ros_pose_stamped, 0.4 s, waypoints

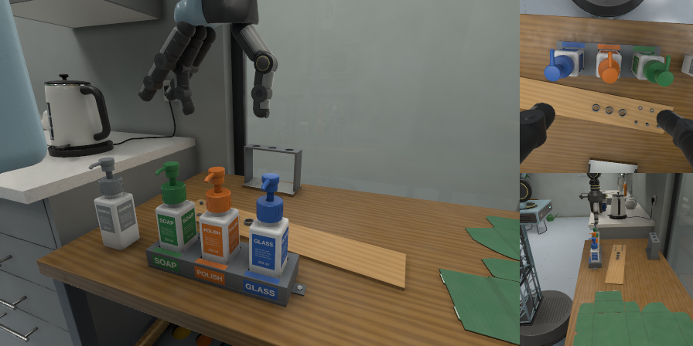R 514 13 314, 0 0 -100, 0 100 0, 109, tips 0 -67 176, 30 125 157, 0 65 178, -30 123 159. Base. Camera 130 -193 339, 89 33 -32, 35 -94 0
pose: {position: {x: 0.5137, y: 0.0130, z: 0.3137}, orientation: {x: 0.000, y: 1.000, z: 0.001, w: 0.002}}
gripper: {position: 0.1089}
thumb: {thumb_x: 0.0000, thumb_y: -0.0671, thumb_z: 0.1760}
index: {index_x: 0.0303, index_y: 0.1248, index_z: 0.1569}
middle: {middle_x: 0.0000, middle_y: 0.0652, middle_z: 0.1783}
ring: {ring_x: -0.0303, ring_y: 0.1227, ring_z: 0.1588}
base: {forward: 0.0000, left: 0.0000, turn_left: 0.000}

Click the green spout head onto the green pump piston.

finished: true
